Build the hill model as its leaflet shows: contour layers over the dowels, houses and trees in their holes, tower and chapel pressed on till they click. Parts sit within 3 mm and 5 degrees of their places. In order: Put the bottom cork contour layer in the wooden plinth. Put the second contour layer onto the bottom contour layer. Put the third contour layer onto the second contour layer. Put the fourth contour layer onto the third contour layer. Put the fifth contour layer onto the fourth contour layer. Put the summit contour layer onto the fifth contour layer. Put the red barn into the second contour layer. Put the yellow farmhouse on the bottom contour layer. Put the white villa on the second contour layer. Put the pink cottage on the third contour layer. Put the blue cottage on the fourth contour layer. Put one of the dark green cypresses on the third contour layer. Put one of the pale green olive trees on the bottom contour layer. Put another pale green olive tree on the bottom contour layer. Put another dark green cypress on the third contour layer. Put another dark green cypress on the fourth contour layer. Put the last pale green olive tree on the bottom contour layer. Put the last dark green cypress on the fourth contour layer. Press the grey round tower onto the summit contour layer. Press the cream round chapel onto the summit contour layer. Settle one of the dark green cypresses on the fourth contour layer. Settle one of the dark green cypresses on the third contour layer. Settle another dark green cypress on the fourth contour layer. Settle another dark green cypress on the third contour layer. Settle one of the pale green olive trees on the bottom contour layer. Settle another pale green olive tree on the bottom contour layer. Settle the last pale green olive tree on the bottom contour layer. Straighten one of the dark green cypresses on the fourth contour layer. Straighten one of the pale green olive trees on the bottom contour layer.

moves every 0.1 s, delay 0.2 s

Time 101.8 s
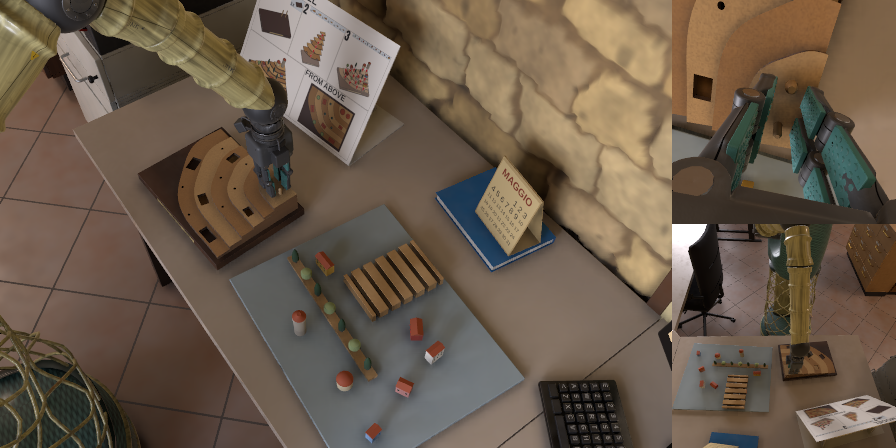C554 R466783478500600500580500560024e417628428

hold
hold
R500497499
R501490499501500500512
R505482495501501500500
R510479489500502500500
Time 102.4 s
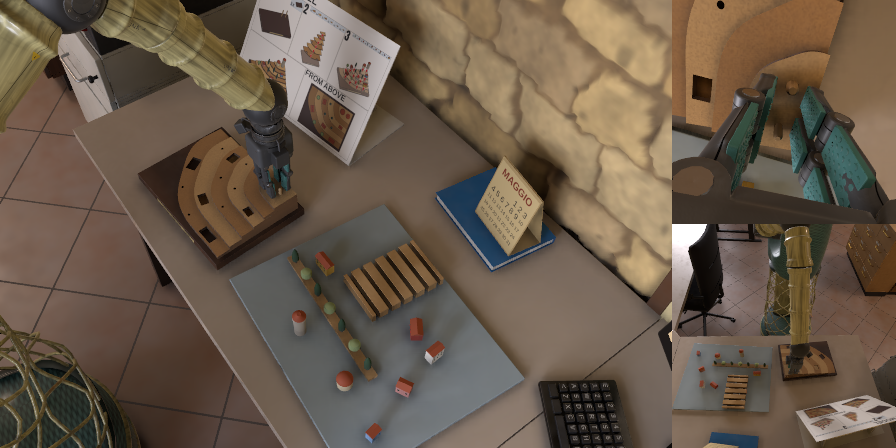C554 R467781478500600501580500560026e417626427

R518483480500504500500
R526489472500506500500
R531495465500508501500
R534499462500509501500e518501480
R536500461500509500500
